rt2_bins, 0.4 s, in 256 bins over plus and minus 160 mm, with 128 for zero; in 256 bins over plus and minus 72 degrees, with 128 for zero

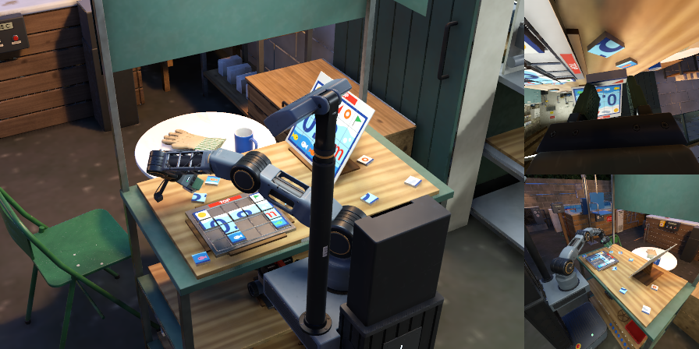R 626 218 104, 22 -66 -72, 95 32 0, 45. Base. Camera -1122 898 1419, 72 -39 -57, -48 -88 -1

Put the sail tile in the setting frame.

0 86 94 126 128 128 66 157 128 128 128
